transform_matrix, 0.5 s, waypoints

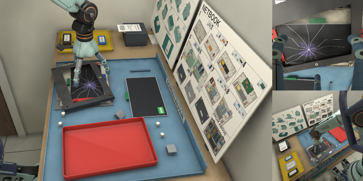R 372 188 62, -1 1 -100, 59 81 0, 142, tips 0 -82 147, 71 41 146, -71 40 147. Base. Camera 297 -645 662, 25 73 -64, 96 -28 6
matrix: -0.806 0.592 -0.015 0.372 0.592 0.806 0.005 0.188 0.015 -0.004 -1.000 0.062; gripper: 0.142; thumb: 0.000 -0.082 0.147; index: 0.071 0.041 0.146; middle: -0.071 0.040 0.147
base: 0.000 0.000 0.000

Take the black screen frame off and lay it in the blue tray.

matrix: -0.865 0.503 -0.004 0.355 0.502 0.865 0.005 0.179 0.006 0.002 -1.000 0.059; gripper: 0.123; thumb: 0.000 -0.071 0.147; index: 0.060 0.035 0.147; middle: -0.060 0.034 0.146
